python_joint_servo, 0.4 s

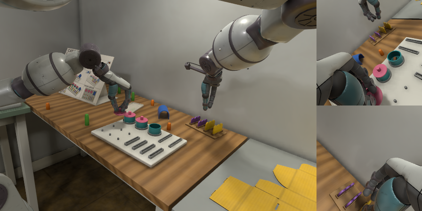R joints 94 57 -112 99 45 -40 64, 722 -321 138, 1 0 -100, 100 6 1, 18, tips 21 39 153, 34 77 155, 9 78 154. L joints 20 22 -38 125 14 -84 20, 490 -2 111, 0 0 -100, -88 47 1, 3, tips 22 -47 153, 34 -70 155, 9 -70 154. Torso joints 561. Base. Camera -222 -571 473, 83 44 -35, 49 -87 8
right.servo_j([1.633, 1.003, -1.956, 1.723, 0.793, -0.699, 1.111])
right.gripper.move(0.018)
right.move_thumb(0.021, 0.039, 0.153)
right.move_index(0.034, 0.077, 0.155)
right.move_middle(0.009, 0.078, 0.154)
left.servo_j([0.345, 0.382, -0.655, 2.187, 0.250, -1.458, 0.341])
left.gripper.move(0.003)
left.move_thumb(0.022, -0.047, 0.153)
left.move_index(0.034, -0.070, 0.155)
left.move_middle(0.009, -0.070, 0.154)
torso.move(0.561)
base.move(0.000, 0.000, 0.000)

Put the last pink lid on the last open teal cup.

left.servo_j([0.443, 0.213, -0.774, 2.056, 0.150, -1.491, 0.384])
left.gripper.move(0.000)
left.move_thumb(0.022, -0.055, 0.151)
left.move_index(0.033, -0.066, 0.153)
left.move_middle(0.009, -0.067, 0.153)
